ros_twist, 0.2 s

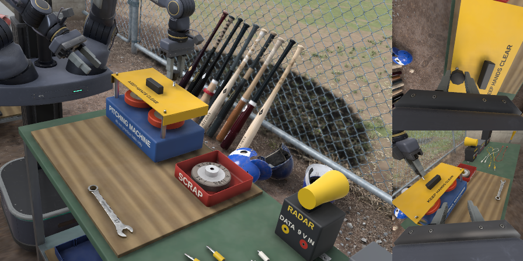R 469 8 262, 65 50 -57, 61 -79 -1, 48. L 531 273 227, 0 0 -100, 14 -99 0, 32. Base. Camera 1578 -410 736, -69 53 -50, 55 83 11

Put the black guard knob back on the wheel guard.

right_twist: {linear: {x: -0.004, y: -0.020, z: 0.002}, angular: {x: 0.01, y: -0.01, z: 0.05}}
right_gripper: {position: 0.048}
left_twist: {linear: {x: 0.000, y: 0.000, z: 0.000}, angular: {x: 0.00, y: 0.00, z: 0.00}}
left_gripper: {position: 0.000}
cmd_vel: {linear: {x: 0.000, y: 0.000}, angular: {z: 0.00}}
